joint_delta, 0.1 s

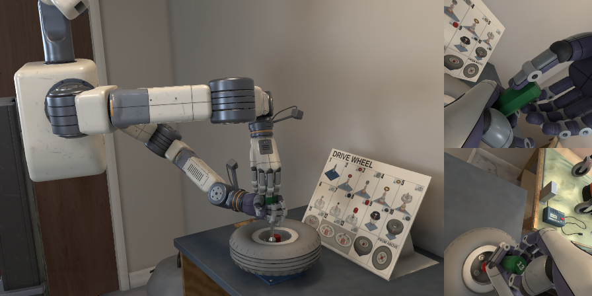R joints 92 23 -102 89 87 -96 164, 551 -101 1106, 5 33 -94, -14 -93 -33, 26, tips 15 29 124, 21 70 125, 4 69 125, -13 64 122, -28 66 109. L joints 53 18 -95 77 86 21 65, 547 -160 1055, -8 -100 -2, -100 8 6, 10, tips 15 -7 125, 19 -31 83, 6 -33 82, -9 -31 79, -18 -32 71. Torso joints 880. Base. Camera 85 -1429 1562, 24 94 -24, 96 -26 -6

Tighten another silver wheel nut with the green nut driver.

R499502502500502502500485t505523492i499484496m500490496r500500500l500500500 L429485572536785568153501t500500500i500500500m500500500r500500499l501500501 B500500500
